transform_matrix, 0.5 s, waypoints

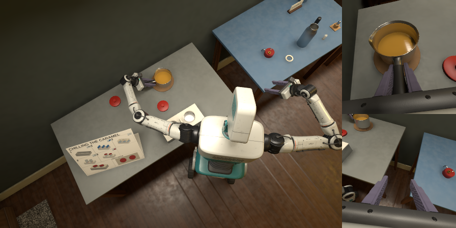R 436 -247 262, 43 52 -74, 77 -64 0, 64. L 482 551 59, 36 -55 -75, -83 -56 0, 27. Base. Camera -269 179 1630, 31 12 -94, 14 -99 -8
right matrix: 0.473 0.771 0.426 0.436 0.571 -0.637 0.519 -0.247 0.671 -0.003 -0.741 0.262; gripper: 0.064
left matrix: 0.421 -0.831 0.363 0.482 -0.627 -0.556 -0.546 0.551 0.656 0.002 -0.755 0.059; gripper: 0.027
base: 0.000 0.000 0.000

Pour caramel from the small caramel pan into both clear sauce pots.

right matrix: 0.470 0.776 0.421 0.433 0.577 -0.631 0.519 -0.251 0.668 -0.002 -0.744 0.264
left matrix: 0.302 -0.910 0.285 0.513 -0.664 -0.415 -0.622 0.471 0.685 -0.001 -0.729 0.100; gripper: 0.000
